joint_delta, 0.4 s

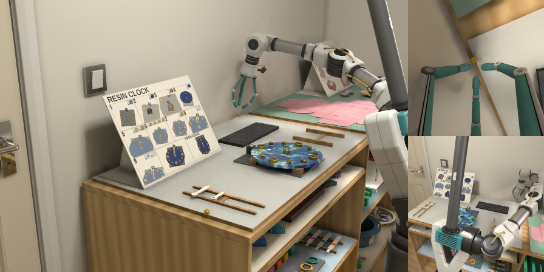R joints 132 29 -112 39 -71 83 57, 873 -272 902, 26 2 -96, -64 75 -16, 24, tips 0 -19 200, 16 9 199, -16 9 199. Torso joints 121. Base. Camera -316 1467 1418, 60 -74 -30, -78 -63 0

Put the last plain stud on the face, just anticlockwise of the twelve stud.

R481497498476500485531501t500499501i500500500m500500500 B500500500
